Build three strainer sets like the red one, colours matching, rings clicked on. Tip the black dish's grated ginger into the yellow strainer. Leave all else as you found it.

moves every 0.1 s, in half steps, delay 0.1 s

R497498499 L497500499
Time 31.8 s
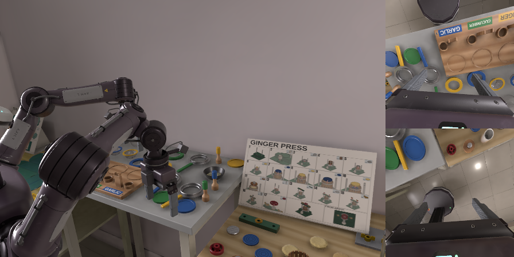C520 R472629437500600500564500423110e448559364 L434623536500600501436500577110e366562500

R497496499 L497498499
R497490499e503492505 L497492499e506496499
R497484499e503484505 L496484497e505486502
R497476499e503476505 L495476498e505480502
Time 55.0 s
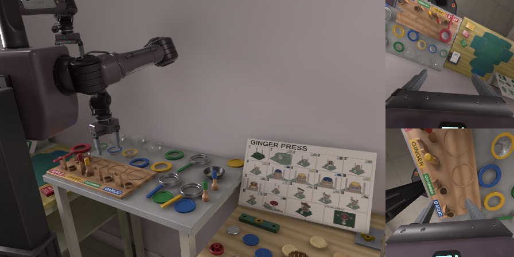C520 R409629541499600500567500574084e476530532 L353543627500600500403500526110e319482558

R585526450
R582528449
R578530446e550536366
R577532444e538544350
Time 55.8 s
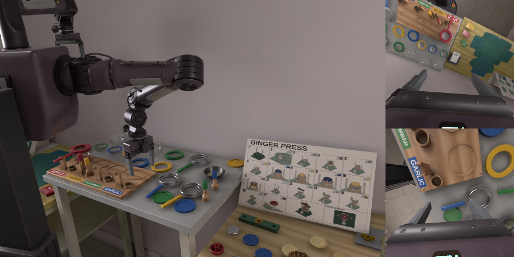C520 R446642518499600500568500574093e496542472 L354543626500600500403500526110e319482558

R563542442
R556542446
R539538461
R522530476e501492497
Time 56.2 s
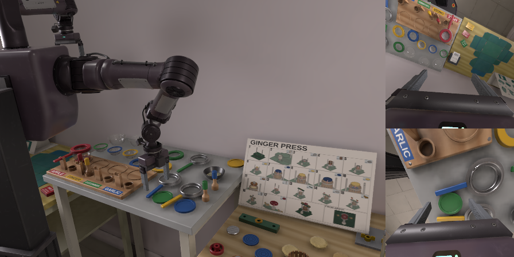C520 R460652506500600500568500574093e490540451 L353543626500600500403500526110e319482558

R508516489e504494509
hold
hold
R496498497
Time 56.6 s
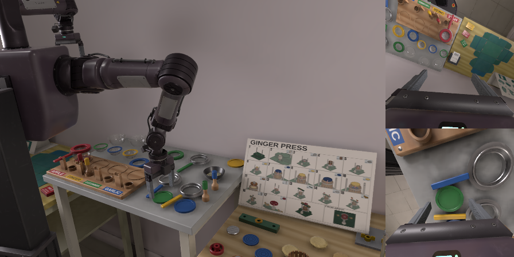C520 R464657503500600500567500574093e490538451 L353543627500600500403500526110e319482558

R496500497
R496508497
R496516500499500498500
R497522499
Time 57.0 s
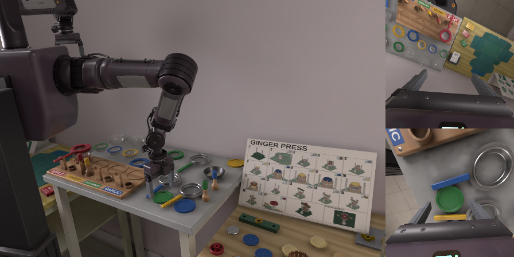C520 R463657502500600500567500574093e490538451 L353543626500600501403500526110e319482558

R497522499
R497516499
R497512499500500500473
hold
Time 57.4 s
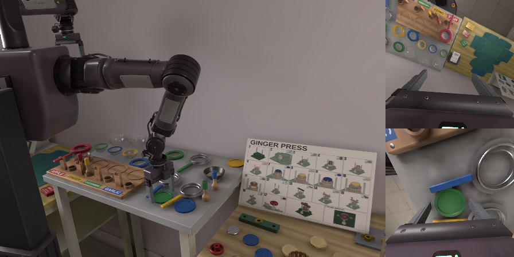C520 R463662503500600500567500574093e492540456 L353543627500600500403499526110e319482558

R496502497
hold
hold
hold
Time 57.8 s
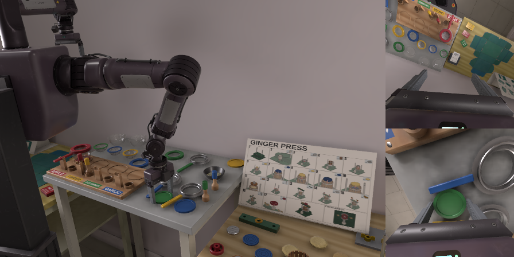C520 R463663503500600500567500574079e492540457 L353543627500600501403500526110e319482558

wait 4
R496498500
hold
hold
hold
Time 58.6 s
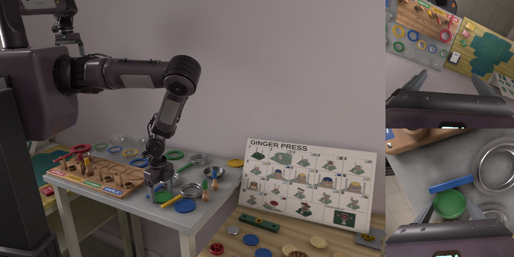C520 R463663503500600500567500574079e492540457 L353543627500600500403500526110e319482558

R497480499
R494460501500502500500
R480442514500506500500
R465432533500510500500
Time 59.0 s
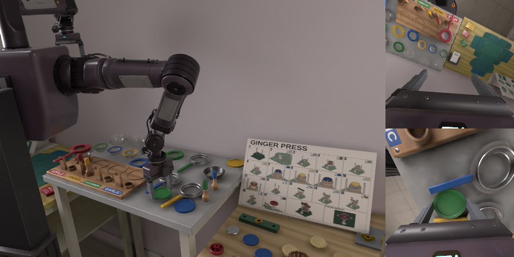C520 R462658503500600500568500573079e491539454 L353543627500600500403500526110e319482558

R449438550499510498500
R437452562499510498500
R431462569500510500500
R430470570500510500500
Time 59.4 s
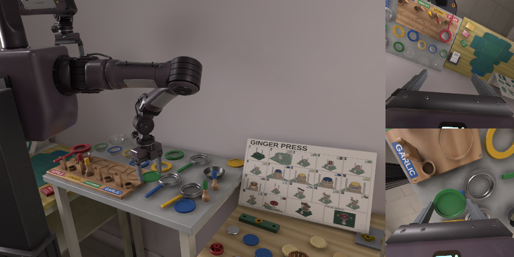C520 R450645515501600500574499567079e494541463 L353543626500600501403500526110e319482558

R430478570500510500500
R427484569500510500500
R423488571500512500500
R422492574500512500500e459506638
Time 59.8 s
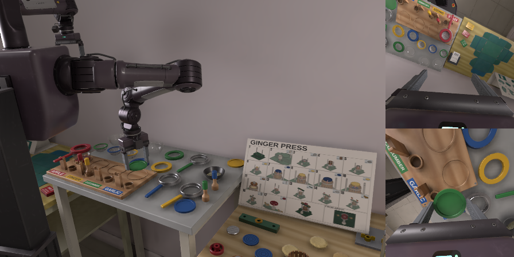C520 R435641532501600500579500562079e495547493 L353543627500600501403499526110e319482558

R424500573501510502500e448482630
R428506571500510500500e440478618
R428512571500510500500e434498601
R429522568503510501500
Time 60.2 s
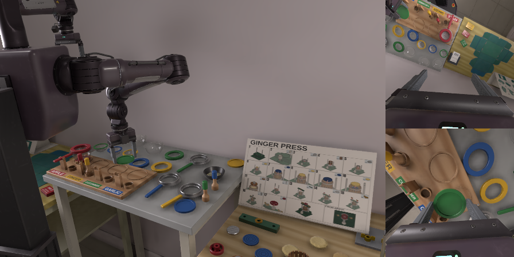C520 R419642548501600499584500555079e484545522 L353543627500600501403499526110e319482558

R437536562503510501500
R447546551500508500500
R468546529500508500500
R486540511503506501500
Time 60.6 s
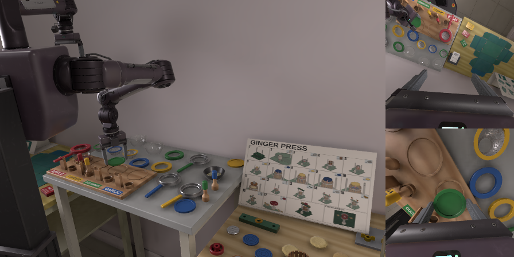C520 R406650561501600499587500549079e469551537 L353543627500600501403500526110e319482558

R496522502
hold
R501498497500500500500
hold
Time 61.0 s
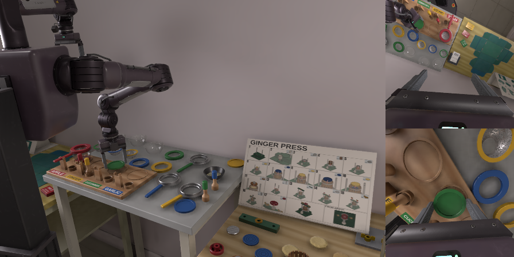C520 R405655562500600500588500547079e467554538 L353543627500600501403500526110e319482557

hold
R502504499
R504512500500502500500
R505514497
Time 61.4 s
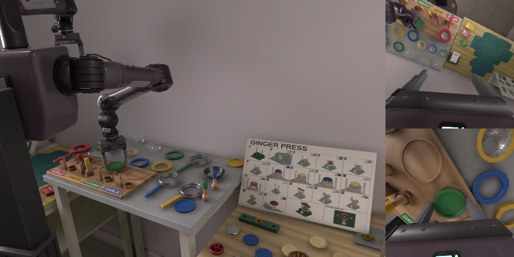C520 R406656562501600500588500547079e467554538 L353543627500600500403500526110e319482558

R503514496
R499512498
R497508499500500500513
hold
